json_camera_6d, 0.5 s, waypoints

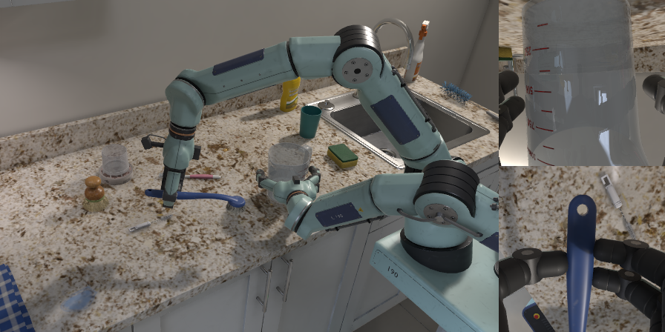R -194 77 1185, -23 84 49, -3 -51 86, 19, tips 0 -23 158, 15 18 160, -15 19 160. L 108 26 1406, -8 -35 93, -99 -2 -10, 128, tips 0 75 176, 15 -75 178, -15 -75 178. Camera 897, 8 -82 -57
{"right": {"position": [-0.194, 0.077, 1.185], "rotation": [-0.972, -0.184, -0.145, -0.033, -0.507, 0.862], "gripper": 0.019, "thumb": [0.000, -0.023, 0.158], "index": [0.015, 0.018, 0.160], "middle": [-0.015, 0.019, 0.160]}, "left": {"position": [0.108, 0.026, 1.406], "rotation": [-0.054, 0.937, 0.344, -0.995, -0.021, -0.098], "gripper": 0.128, "thumb": [0.000, 0.075, 0.176], "index": [0.015, -0.075, 0.178], "middle": [-0.015, -0.075, 0.178]}}

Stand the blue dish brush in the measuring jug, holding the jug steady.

{"right": {"position": [-0.139, 0.006, 1.171], "rotation": [-0.864, -0.236, -0.446, -0.329, -0.407, 0.852], "gripper": 0.004, "thumb": [0.000, -0.012, 0.153], "index": [0.015, 0.008, 0.156], "middle": [-0.015, 0.008, 0.156]}, "left": {"position": [0.108, 0.026, 1.408], "rotation": [-0.055, 0.938, 0.343, -0.995, -0.023, -0.097], "gripper": 0.118, "thumb": [0.000, 0.071, 0.177], "index": [0.015, -0.067, 0.178], "middle": [-0.015, -0.067, 0.178]}}
